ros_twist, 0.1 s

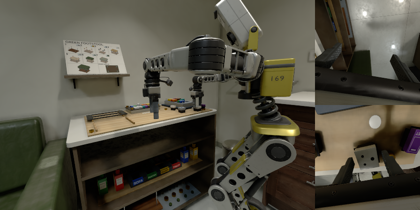R 366 -236 851, 0 0 -100, -38 -93 0, 63. L 403 364 926, 0 0 -100, -65 76 0, 110. Base. Camera 68 889 1075, 51 -84 -18, -86 -51 -4

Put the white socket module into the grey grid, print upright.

right_twist: {linear: {x: 0.000, y: 0.000, z: 0.000}, angular: {x: 0.00, y: 0.00, z: 0.00}}
right_gripper: {position: 0.063}
left_twist: {linear: {x: 0.000, y: 0.000, z: 0.000}, angular: {x: 0.00, y: 0.00, z: 0.00}}
left_gripper: {position: 0.110}
cmd_vel: {linear: {x: 0.000, y: 0.000}, angular: {z: 0.00}}
